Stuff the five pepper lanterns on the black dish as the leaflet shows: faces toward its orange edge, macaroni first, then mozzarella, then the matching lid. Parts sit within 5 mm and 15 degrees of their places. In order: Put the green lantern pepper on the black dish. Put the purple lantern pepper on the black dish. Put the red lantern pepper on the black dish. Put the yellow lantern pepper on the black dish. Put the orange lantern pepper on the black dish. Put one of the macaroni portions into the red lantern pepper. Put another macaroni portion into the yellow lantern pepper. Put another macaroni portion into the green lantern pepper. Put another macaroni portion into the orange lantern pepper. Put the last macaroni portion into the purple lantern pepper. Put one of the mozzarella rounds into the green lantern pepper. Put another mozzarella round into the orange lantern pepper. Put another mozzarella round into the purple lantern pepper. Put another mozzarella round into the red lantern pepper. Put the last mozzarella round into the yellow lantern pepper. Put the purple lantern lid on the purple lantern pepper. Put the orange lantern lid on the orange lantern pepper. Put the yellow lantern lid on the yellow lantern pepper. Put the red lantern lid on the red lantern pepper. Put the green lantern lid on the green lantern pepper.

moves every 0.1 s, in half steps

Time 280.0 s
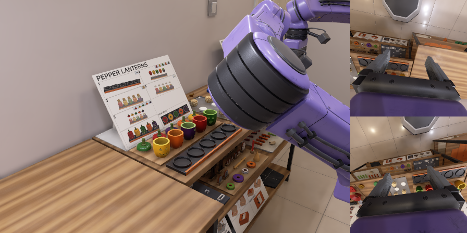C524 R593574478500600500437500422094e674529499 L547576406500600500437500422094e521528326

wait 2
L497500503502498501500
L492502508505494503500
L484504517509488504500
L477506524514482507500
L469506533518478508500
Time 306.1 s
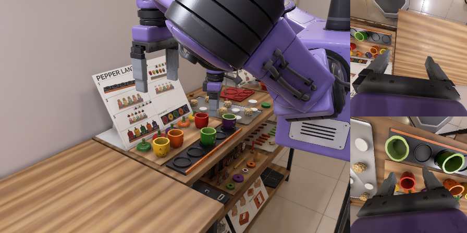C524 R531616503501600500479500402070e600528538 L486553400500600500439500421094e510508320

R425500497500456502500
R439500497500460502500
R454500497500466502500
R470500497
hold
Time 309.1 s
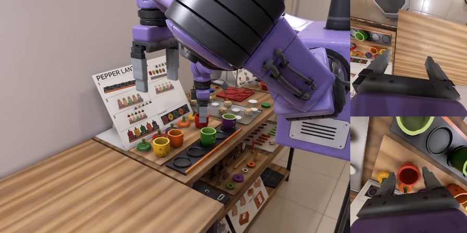C524 R521627509500600500505500400070e592535537 L486553400500600500439500421094e510508320

hold
R500506500
hold
hold
hold
R500500500500500500482
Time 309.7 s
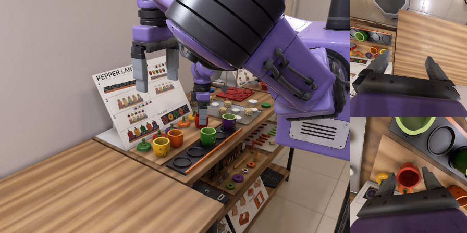C524 R521628509500600500505500400070e591536537 L487553400500600500439500421094e510508320

hold
hold
hold
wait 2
R500478500500502500500
R500454498500506500500
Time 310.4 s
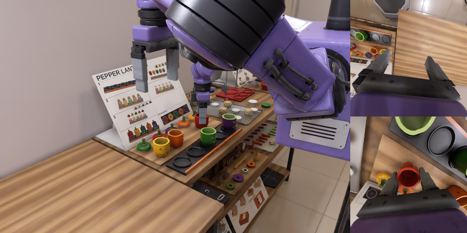C524 R521628509500600500505500400055e592536537 L486553400500600500439500421094e510508320

R498418492500516500500e514460498
R495396479500524500500e509452494
R484404446500530500500
R473428412500532498500
R463460381500532498500
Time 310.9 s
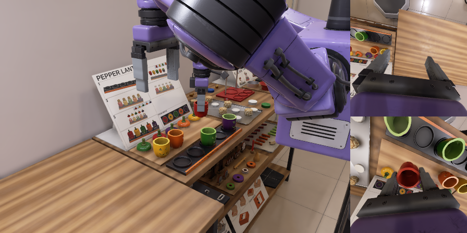C524 R519611503499600500490500401055e591527535 L487553400500600500439500421094e510508320

R457482364500532498500e411468444
R456494359500534500500e407476435
R457498356498534500500e407482427
R458500358499534502500e409482418
R458500358498532500500e411486411
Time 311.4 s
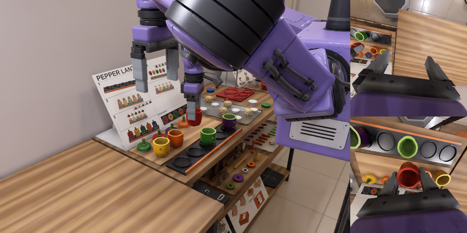C524 R511609476500600500467500405055e573521522 L486553400500600500439500421094e510509320

R457502356500532500500e416492404
R458508358500532500500e420498399
R459526366500532502500e426510397
R463544379499532502500e433522401
R473558412499530502500e450530424
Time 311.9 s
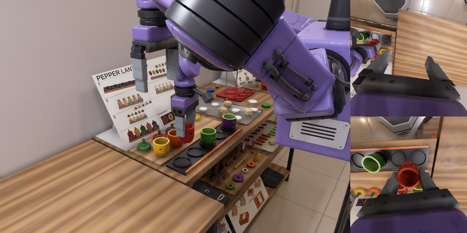C524 R502612449500600501447501415055e557522502 L486553400500600500439500421094e510508320

R484560444498524500500e467532451
R492544475499516502500
hold
hold
hold
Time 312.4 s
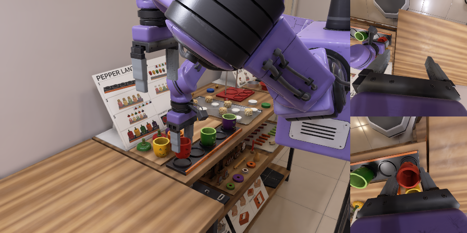C524 R500620442500600500438500421055e552526495 L486553400500600500439500421094e510508320

R500502500
hold
hold
hold
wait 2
R500510500
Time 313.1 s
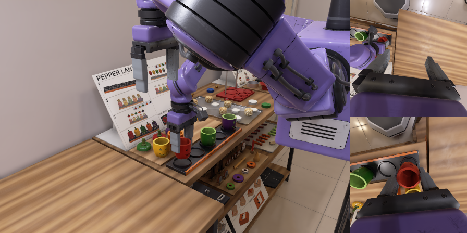C524 R500620442499600500438500421055e552526495 L486553400500600500439500421094e510508320

R500522500
R500532500
R498534500
R498526500500500500500
R498518500
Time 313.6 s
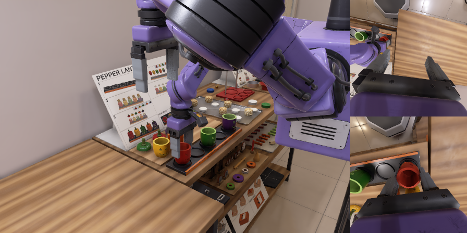C524 R500626442500600500438500421055e551529494 L486553400500600500439500421094e510508320

hold
R500504500500500500511
hold
hold
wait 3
R502490500500504500500
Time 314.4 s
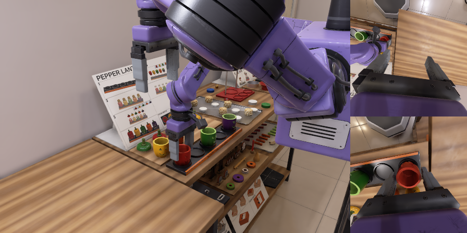C524 R500627442500600500438500421066e551529494 L486553400500600500439500421094e510508320

R500478500500510500500
R499460502500522500500e507476504
R493448506500532500504
R476446521500540500500
R459454533500544500500
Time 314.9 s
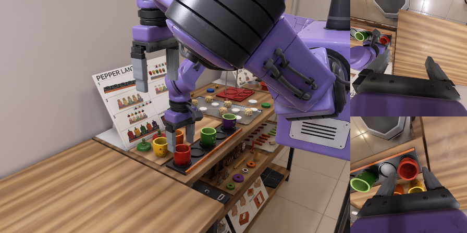C524 R498619444500600500425500433070e552525494 L487553400500600500439500421094e510508320

R442470548500546500500
R435486554500546500500e495514497
R435496554500546500500
R442500548500544500500
R452500537500540500500
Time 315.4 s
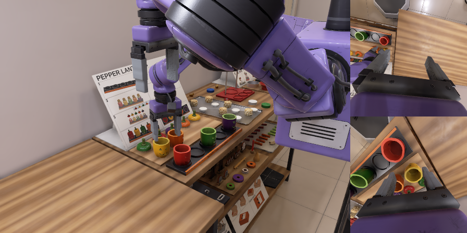C524 R486616453500600500409500460070e552526493 L486553400500600500439500421094e510509320

R464500528500532500500
R477500516500522500500
hold
hold
hold
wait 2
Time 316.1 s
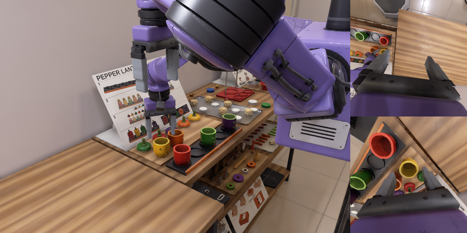C524 R482616456500600500404500471070e551528491 L486553400500600500439500421094e510509320

hold
hold
R500520502
R500542502
R500560502e491538498
R500562500
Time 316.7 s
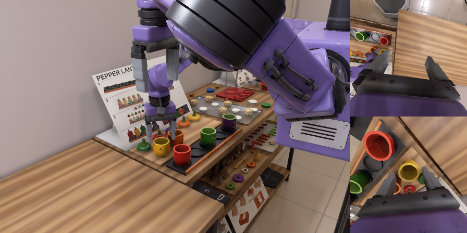C524 R482622456500600500404500471070e550530491 L487553400500600500439500421094e510509320

R498548500
R500532500
R500516500
hold
hold
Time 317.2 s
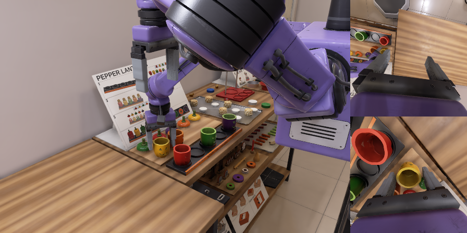C524 R482628456500600500404500471070e549535490 L487553400500600500439500421094e510509320

hold
R500500500500500500482
hold
hold
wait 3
R500480500500496500500
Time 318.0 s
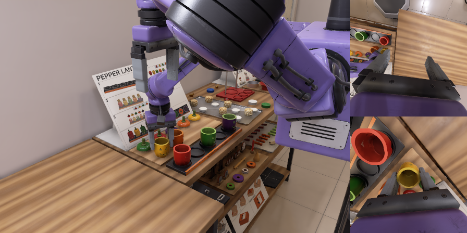C524 R482628456500600500404500471055e549535490 L486553400500600500439500421094e510509320

R500456502500490500500
R502420501500478500500e515456517
R513396501500468500500e521444528
R546398501500460500500
R581418502500456500500
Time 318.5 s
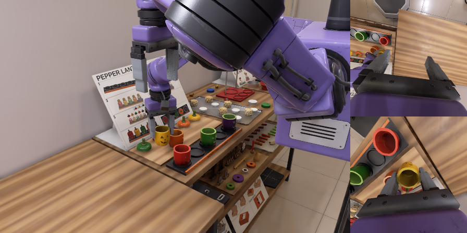C524 R484614456500600500409500458055e552527494 L486553400500600500439500421094e510508320

R617452505500454500500e560430571
R633480505500454500500e562446575
R630520506500454498500
R610552503500454498500
R575570502500460498500
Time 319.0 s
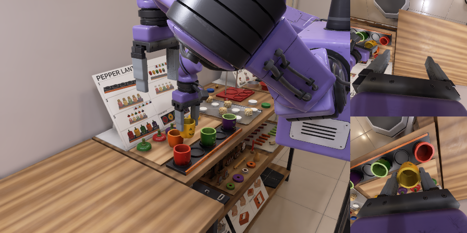C524 R507611458499600500427499432055e562517507 L487553400500600500439500421094e510509320

R544570501500466498500
R518548499500478498500e492530510
R508526500
hold
hold
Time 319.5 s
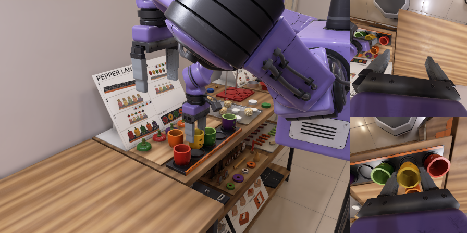C524 R512620458500600500438500421055e562521509 L486553400500600500439500421094e510508320

R500500500
hold
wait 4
R500512500
R500524500
R502534500
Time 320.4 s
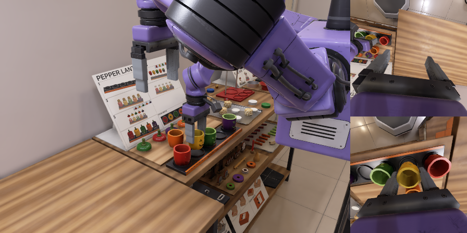C524 R512621458500600500438500421055e561522509 L487553400500600500439500421094e510508320

R502534500
R502526500
R500516500
hold
R500504500500500500511
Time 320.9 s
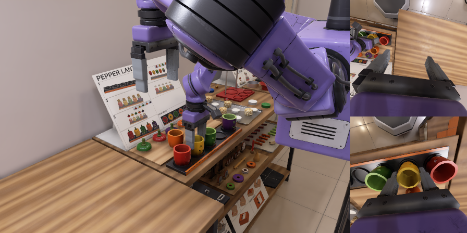C524 R512626458500600500438500421055e560524508 L486553400500600500439500421094e510508320

hold
hold
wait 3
R500490500500496500500
R500478502500488500500e508496508
R499460502500476500500e514490515
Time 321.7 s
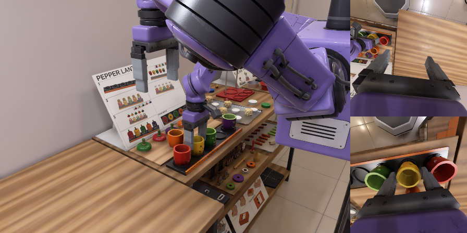C524 R512626457500600500440500420066e560524509 L486553400500600500439500421094e510508320

R494448508500462500504e517490518
R476448519500454500500e516498521
R457456534500450500500e511510520
R440472548500448500500e504524517
R433486554500448500500e500534515
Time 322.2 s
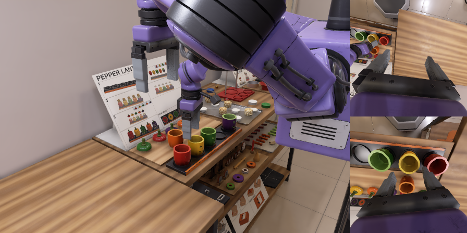C524 R507617462500600500465500406070e563525512 L487553400500600500439500421094e510509320

R435496554500448500500e497538511
R442500548500450500500e493538506
R452500539500456500500e492534502
R464500528500462502500
R478500518
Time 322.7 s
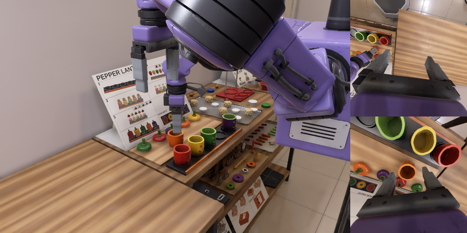C524 R496616471501600499497499400070e562532514 L486553400500600500439500421094e510509320

R488498509500486502500
R497500503
hold
hold
hold
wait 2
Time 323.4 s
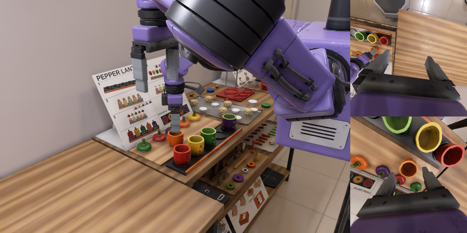C524 R494616472500600500504500400070e561532514 L486553400500600500439500421094e510509320

R500522500
R500544500500502500500
R500562500
R500562498e490534494
R500548500e493532498
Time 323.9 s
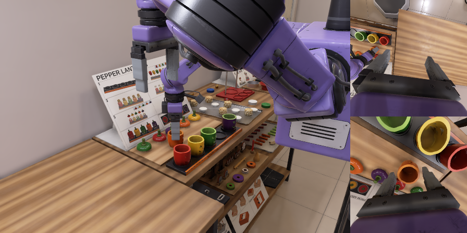C524 R494625472500600500503500400070e560536513 L486553400500600500439500421094e510509320

R500532500
R500516500
hold
hold
hold
R500500500500500500482
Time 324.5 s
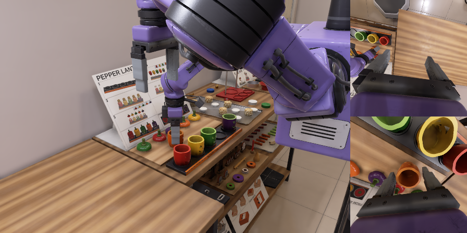C524 R494628472500600500503500400070e559539513 L486553400500600500439500421094e510508320

hold
hold
hold
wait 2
R500480500500504500500
R502458500500508500500
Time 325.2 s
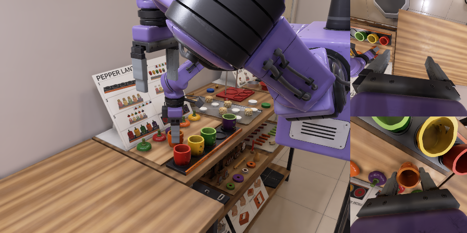C524 R494628472500600500502500400055e559539513 L486553400500600500439500421094e510508320

R502424501500518500500
R509400504500526500500e521436511
R532394512500532500500e537428524
R560406524500536500500e557426539
R592436536500536500500e576436555
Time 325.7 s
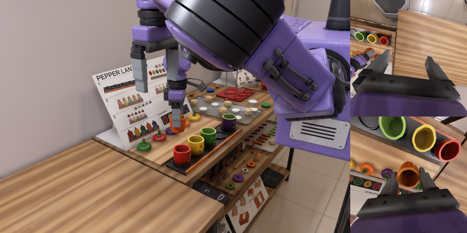C524 R498611473499600500486500401055e565527516 L486553400500600500439500421094e510509320

R613466545500538498500e588448562
R626488550500538498500e597460564
R631496551500538498500e605468562
R633500551500536498500e609476557
R630506547500536498500e610486552
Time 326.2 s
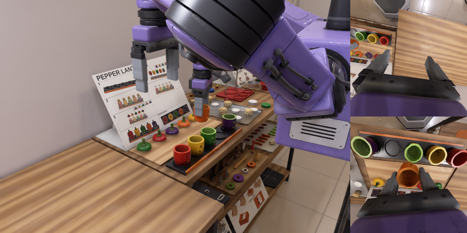C524 R521606482499600500462500408055e584518528 L486553400500600500439500421094e510509320

R607536539500536498500e583502541
R577566528500536498500e544520528
R546582517500534498500e507526513
R521576509500528498500e489528505
R507550502e486518502
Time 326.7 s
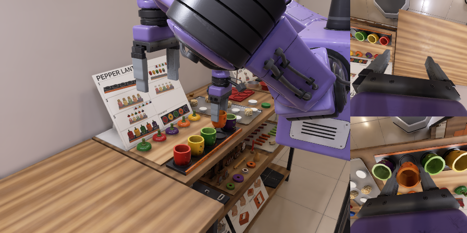C524 R536617488499600500441499419055e593521534 L487553400500600500439500421094e510509320

Re490512501
hold
R502500500500502500500
hold
hold
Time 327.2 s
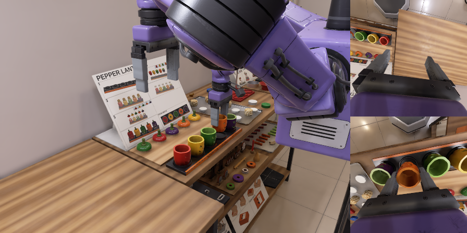C524 R536620488500600500438500422055e592522534 L487553400500600500439500421094e510508320

hold
hold
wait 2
R500512500
R502524500
R502534500
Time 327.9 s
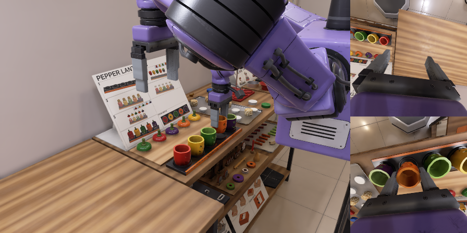C524 R536622488500600500438500422055e591523534 L487553400500600500439500421094e510508320

R502534501
R500526500
R500518500
hold
R500504500500500500511
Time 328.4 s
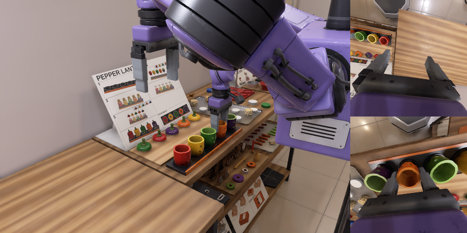C524 R536627488500600500438500422055e589525534 L486553400500600500439500421094e510508320

hold
hold
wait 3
R500478500e511492501
R500454502e521482503
R500424516e543470506
